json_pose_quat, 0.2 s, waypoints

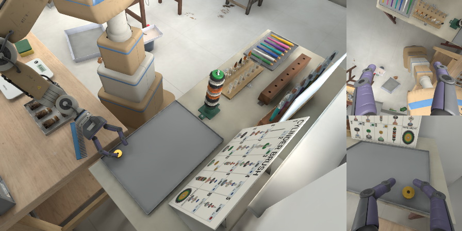R 311 -563 49, 86 -16 -49, -19 -98 -1, 38, tips 0 -28 146, 0 27 147. L 421 213 479, 0 0 -100, 0 -100 0, 126, tips 0 75 146, 0 -74 147. Base. Camera 622 -822 804, -20 51 -83, 93 37 1
{"right": {"position": [0.311, -0.563, 0.049], "rotation": [0.046, 0.860, -0.084, 0.502], "gripper": 0.038, "thumb": [0.000, -0.028, 0.146], "index": [0.000, 0.027, 0.147]}, "left": {"position": [0.421, 0.213, 0.479], "rotation": [0.001, -1.000, 0.000, 0.002], "gripper": 0.126, "thumb": [0.000, 0.075, 0.146], "index": [0.000, -0.074, 0.147]}, "base": [0.000, 0.000, 0.000]}

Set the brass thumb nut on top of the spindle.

{"right": {"position": [0.300, -0.572, 0.040], "rotation": [0.053, 0.860, -0.093, 0.499], "thumb": [0.000, -0.027, 0.146]}, "left": {"rotation": [0.001, -1.000, 0.000, 0.001]}, "base": [0.000, 0.000, 0.001]}
